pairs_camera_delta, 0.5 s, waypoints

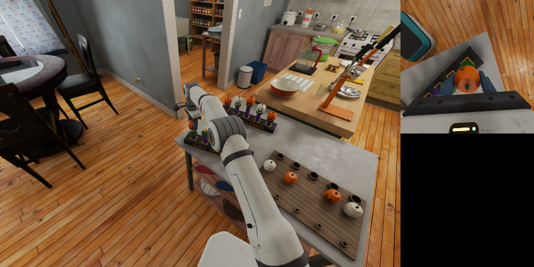R -42 -49 905, -1 71 70, -48 -62 62, 54. Base. Camera 745, 0 -71 -71

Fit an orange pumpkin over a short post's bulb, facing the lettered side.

position x=+0 y=+27 z=+27 rotation rx=+0.1 ry=-0.4 rz=-0.5 grip=-2 | base forward=+0 left=+0 turn_left=+0.0
